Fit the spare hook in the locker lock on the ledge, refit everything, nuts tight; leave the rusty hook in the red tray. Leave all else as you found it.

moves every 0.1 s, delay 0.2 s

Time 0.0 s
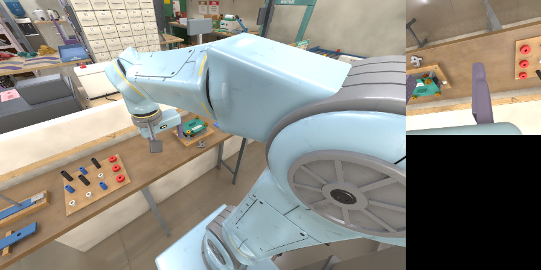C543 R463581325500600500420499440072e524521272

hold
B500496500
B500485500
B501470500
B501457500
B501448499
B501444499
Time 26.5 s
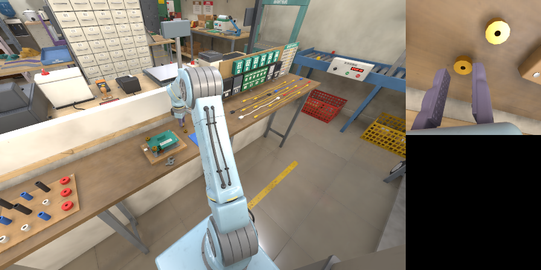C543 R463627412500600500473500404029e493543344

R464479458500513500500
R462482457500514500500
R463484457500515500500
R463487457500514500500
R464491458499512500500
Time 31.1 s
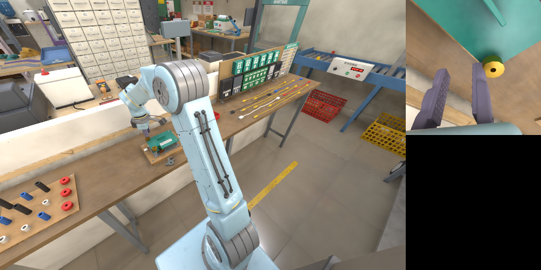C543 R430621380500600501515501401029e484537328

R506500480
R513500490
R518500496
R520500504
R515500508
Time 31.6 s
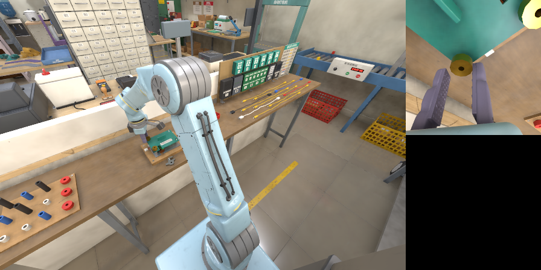C542 R432622373499600500515500401029e486533325

R509500515
R502500519
R493500521
R486500512
R482500504
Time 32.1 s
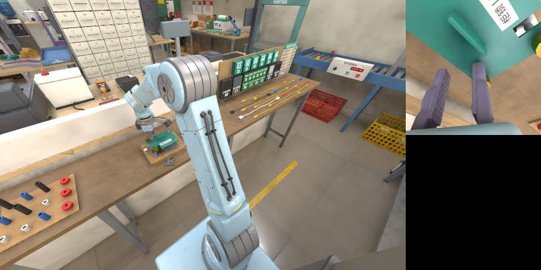C543 R436621380500600500514500401029e487535327

R480500497
R485500490
R490500485
R497500480
R507500481
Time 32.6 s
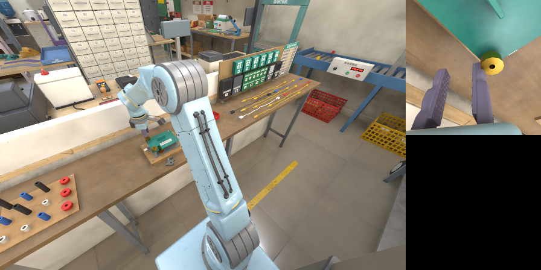C543 R428621377500600501515501401029e484536328

R513499491
R518499497
R520499504
R516500509
R509500514
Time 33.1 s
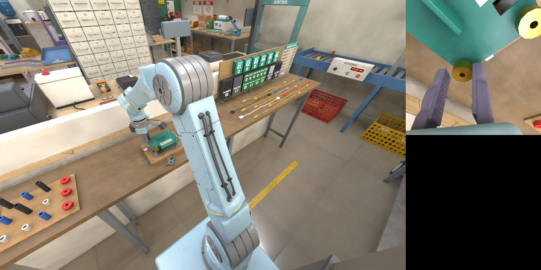C542 R434621374499600500514500401029e487533324

R503500520
R493500521
R487501511
R482500504
R480501497
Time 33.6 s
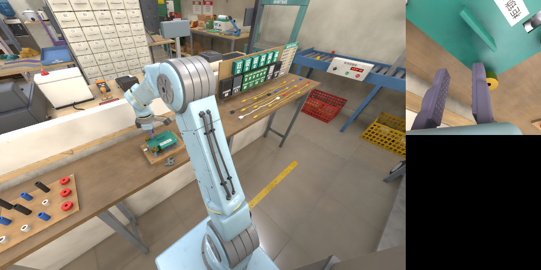C543 R434621381500600500514500401029e486535328

R485501490
R490501485
R497501481
R506500483
R512500490
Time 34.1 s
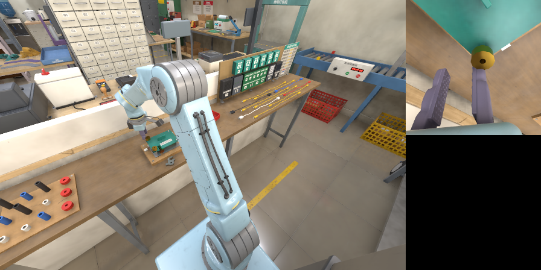C543 R429621375499600500515501401029e484535327

R516500496
R510500501
R503500500
hold
hold
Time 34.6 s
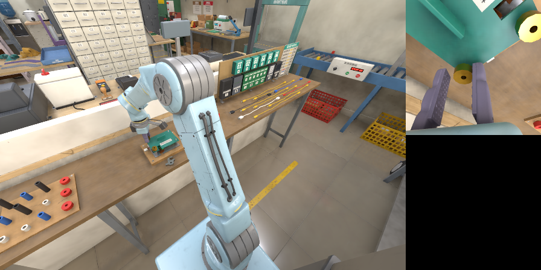C543 R433621373500600500514500401029e486533324

R500500501500500500472
hold
hold
hold
hold
hold
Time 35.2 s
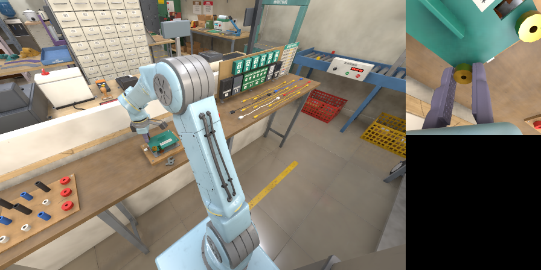C543 R433621373500600500514500401020e486533324

R500500500500498500500
R501499500500491500500
R501496501500487500500
R500489500500491500500
R497487495
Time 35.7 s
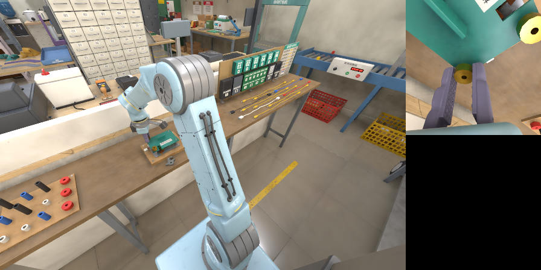C543 R433620373500600500525500403020e487533324

R490494483
R483506472
R479517466
R480523467
R486527477
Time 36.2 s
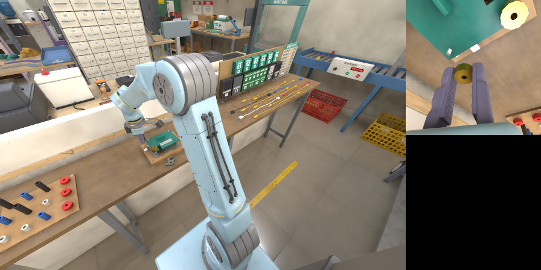C543 R427621363500600500527500404020e485532320

R494527490
R499525497
R500520499
R500513500
R500508500
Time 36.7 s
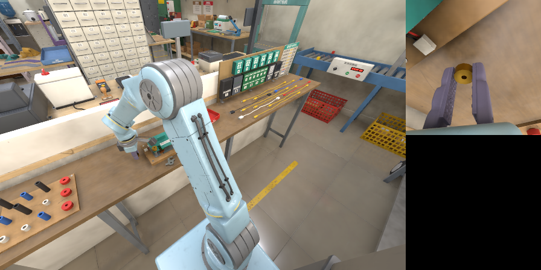C543 R423634357500600500527500404020e480535322

R500503500
hold
hold
R500500500
hold
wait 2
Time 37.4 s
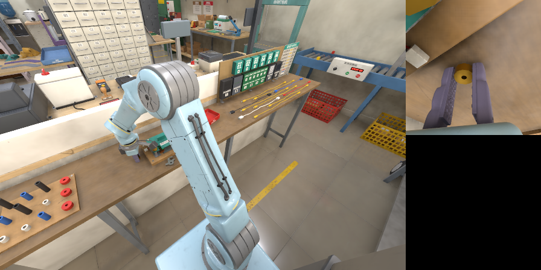C543 R423635357500600500527500404020e479536323

R500500500500500500510
R500500500500500500509
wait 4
R500498500
R500488499500501500500
R501476499500506500500
R504471501500525500500
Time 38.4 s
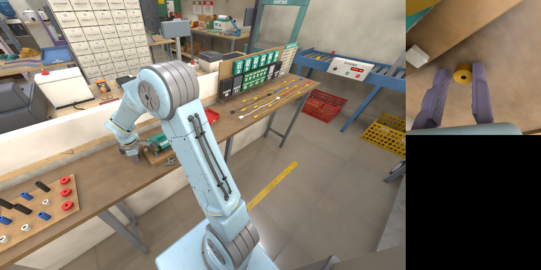C543 R423633357500600500527500404029e480535322

R508473502500544500500
R511478503500553500500
R513482504500556500500
R514485505500556500500
R515487505500555500500
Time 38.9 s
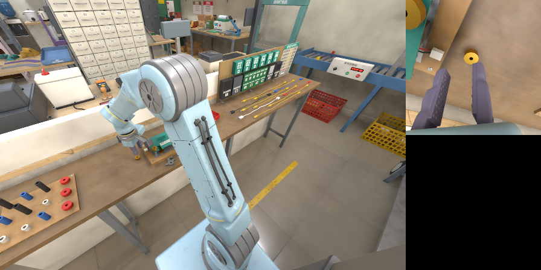C543 R427621358500600500462500408029e484530314

R517488506500555500500
R519490506500554500500
R520495506500549500500
R519502506500540500500
R512512504500523500500
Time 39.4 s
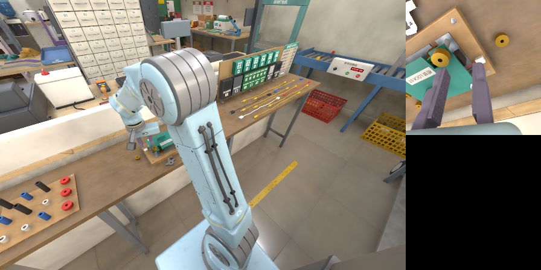C542 R437615361500600500400500493029e487527308

R505519501500508500500
R501517500
R501510500
R501504500
hold
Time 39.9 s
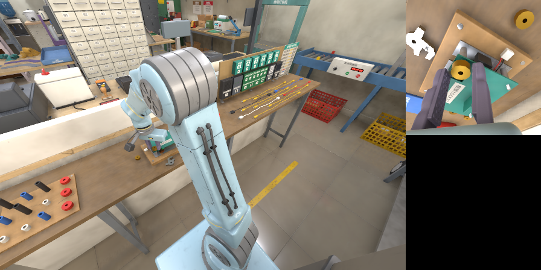C543 R441621362500600500401500514029e486528309

hold
hold
R500500500500500500472
hold
hold
hold
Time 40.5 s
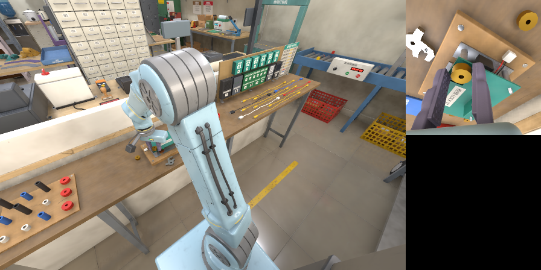C542 R441622362500600500401500514022e486528310

hold
hold
R499500499500487500500
R500500497500466500500
R501500496500451500500
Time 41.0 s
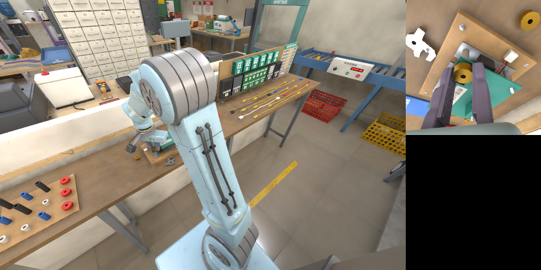C543 R441622361500600500400500500021e486528309

R502500496500448500500
R502500497500459500500
R502500499500480500500
R501500500500495500500
hold
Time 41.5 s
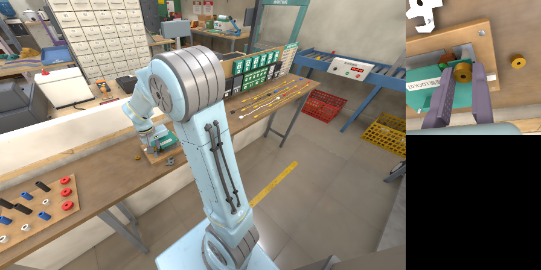C542 R442622360500600500421500438021e490527311

hold
R501500500500501500510
R501500500500501500507
hold
hold
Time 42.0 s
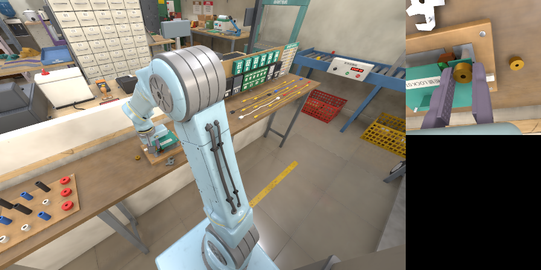C543 R442622360500600500422500438028e490527310

R504500498
R510500494
R514500495
R517500502
R516500511
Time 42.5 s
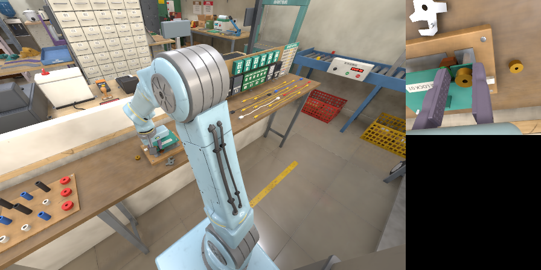C542 R445622357499600500422499437028e492526309

R511500518
R501500520
R492500520
R485500513
R484500505500501500500
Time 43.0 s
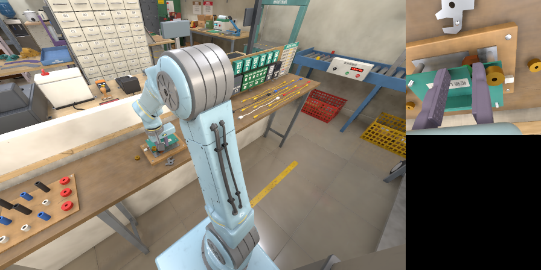C543 R447622365500600500422500438028e492527312

R483500498
R483500490
R491499486
R500499483
R509499483
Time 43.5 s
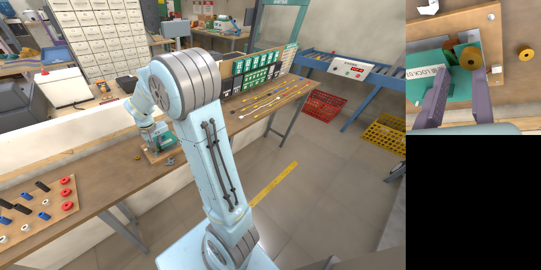C543 R441622363500600500422500438028e488528313

R514499486
R515500493
R516500502
R516500511
R512500518
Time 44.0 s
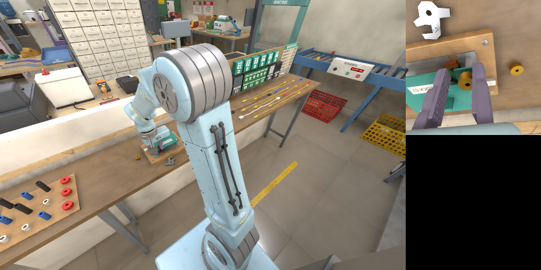C542 R447621358500600499422499438028e492526309

R502500521
R492500520
R486500513
R484500505
R483500498
